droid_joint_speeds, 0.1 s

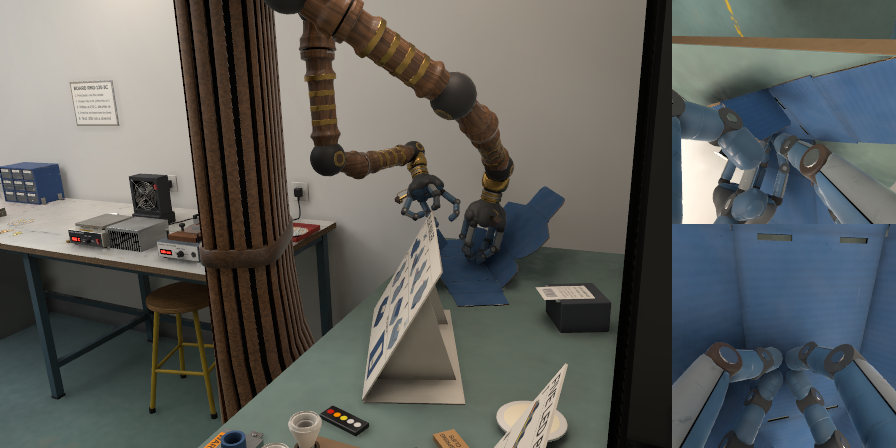R joints -11 56 -104 48 85 -65 -77, 530 171 32, -24 -2 -97, -74 65 17, 12, tips 0 -16 179, 16 0 179, 0 16 179, -16 0 179. L joints 76 -9 -26 98 35 -110 -118, 423 346 93, 23 -64 -74, -18 72 -67, 15, tips 0 0 179, 34 0 132, 0 -35 132, -58 0 165. Torso joints 615. Base. Camera 308 -1533 629, -11 96 -27, 99 10 -5

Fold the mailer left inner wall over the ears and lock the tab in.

[0.28, 0.13, -0.16, 0.63, -0.29, 0.03, 0.47, 0.81, 0.000, -0.058, 0.000, 0.057, 0.000, -0.001, 0.000, 0.052, -0.001, -0.052, 0.000, -0.001, 0.05, 0.02, 0.07, 0.07, 0.06, 0.08, 0.08, 0.92, 0.000, 0.000, 0.000, 0.000, 0.000, 0.000, 0.000, 0.000, 0.000, -0.011, 0.000, 0.009, -0.001, 0.000, 0.000, 0.00]
